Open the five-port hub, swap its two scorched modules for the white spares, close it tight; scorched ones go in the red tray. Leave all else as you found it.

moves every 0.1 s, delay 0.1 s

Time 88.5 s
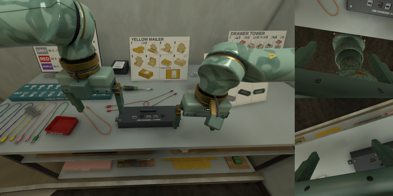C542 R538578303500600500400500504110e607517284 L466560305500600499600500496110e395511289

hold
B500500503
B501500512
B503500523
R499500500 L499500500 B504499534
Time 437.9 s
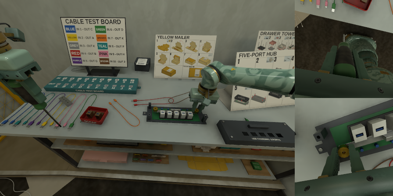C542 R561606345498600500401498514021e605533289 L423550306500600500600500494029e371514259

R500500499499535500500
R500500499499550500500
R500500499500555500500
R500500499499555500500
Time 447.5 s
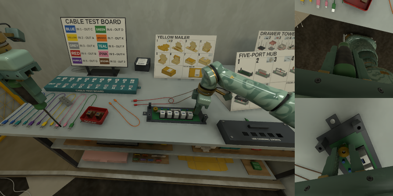C542 R562606345499600500458500409021e606554287 L423550306500600500600500494029e371514259

R500501499499533500500
hold
hold
hold
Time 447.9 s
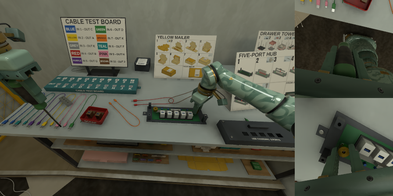C542 R562606345499600500420499440021e605557286 L423550306500600500600500494029e371514259

R500501499500501500510
R500501499500501500506
hold
hold
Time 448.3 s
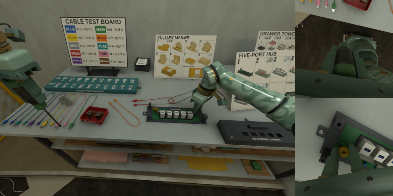C542 R562606345499600501420499441021e605557286 L423550306500600500600500494029e371514259

hold
hold
R500495500
R500488500
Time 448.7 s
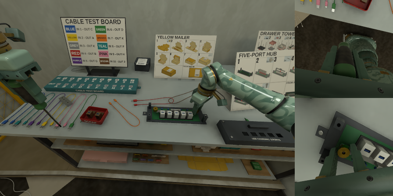C542 R562606345499600500419499441027e605558286 L423550306500600500600500494029e371514259

R500486499500487500504
R500492499500465500500
R501497500500450500500
R501499500500445500500
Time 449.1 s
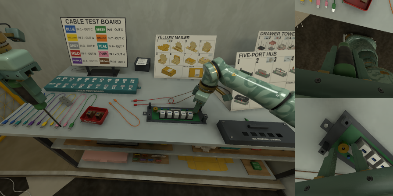C542 R562602345499600500445499416031e605554287 L423550306500600500600500494029e371514259

R500499499500445500500
R500499499501445500500
R500499500501445501500
R500499500500446500500
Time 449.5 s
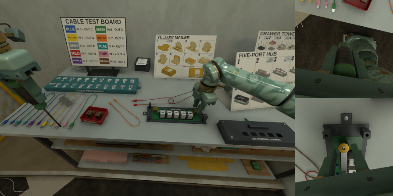C542 R562602345498600500526501404031e606549287 L423550306500600500600500494029e371514259

R500499499500445500500
R500499499501445500500
R500500499501446500500
R500500500500445500500
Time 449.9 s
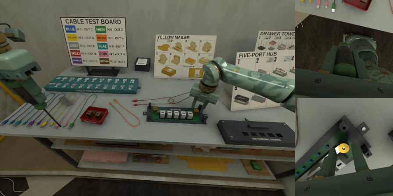C542 R562602345499600500590501456031e607544288 L423550306500600500600500494029e371514259

R500499500500445500500
R500499500501445500500
R500499499501445501500
R500499499500445501500
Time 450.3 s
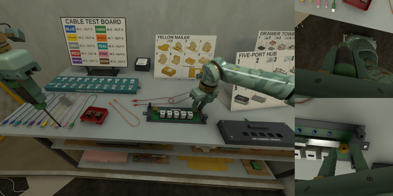C542 R561602345499600500592501538031e607540288 L423550306500600500600500494029e371514259

R500499500500445500500
R500499500501446500500
R500500499501446500500
R501500499500445500500
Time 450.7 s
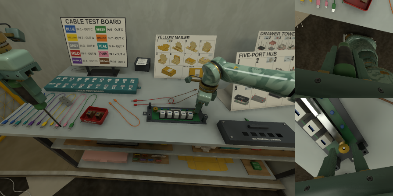C542 R561602345498600500533500594031e606537288 L423550306500600500600500494029e371514259

R500499500500445500500
R500499500501445500500
R500499500501445500500
R500500499500445500500
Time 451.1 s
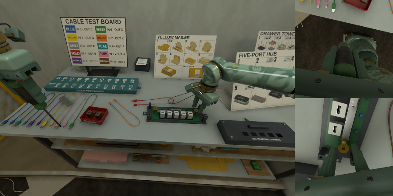C542 R561602345498600500451499587031e606534289 L423550306500600500600500494029e371514259

R500499499500445500500
R500499499500446500500
R500503500500458500500
R500509500501480500500
